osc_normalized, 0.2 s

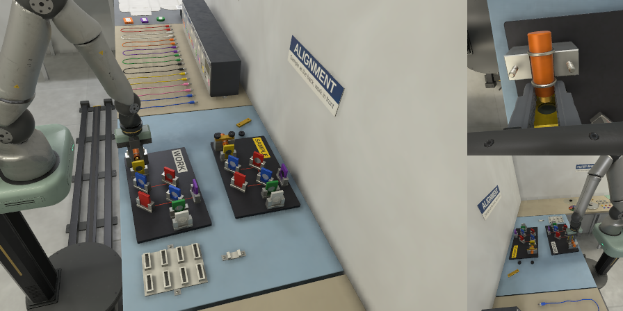R 352 35 68, 0 -1 -100, 100 6 0, 21. Base. Camera 400 -857 869, 24 70 -67, 96 -27 7

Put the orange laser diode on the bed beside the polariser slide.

[-0.002, -0.002, -0.024, 0.000, 0.000, 0.000, 1.00, 0.000, 0.000, 0.000]
